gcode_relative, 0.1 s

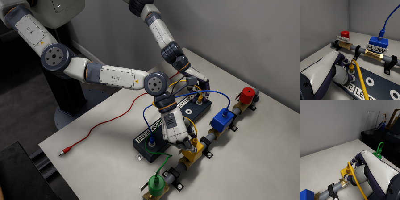R 855 -307 160, 53 22 -82, 41 -91 1, 17, tips 15 24 125, 15 69 126, 7 43 70, -10 41 61, -21 39 56. L 794 -48 70, 33 -49 -81, -87 -49 -5, 16, tips 16 -25 124, 15 -70 126, 6 -44 70, -10 -41 61, -22 -40 55. Base. Camera 908 -698 807, -30 57 -76, 88 47 0

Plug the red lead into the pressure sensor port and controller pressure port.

T1 G91 G1 X-6.7 Y-2.2 Z9.9 A-0.4 B0.1 C0.3 S15.3
T2 G91 G1 X-4.1 Y5.1 Z10.0 A1.1 B-0.5 C-0.5 S16.3
T2 M100 (little) 0.3 0.9 1.0
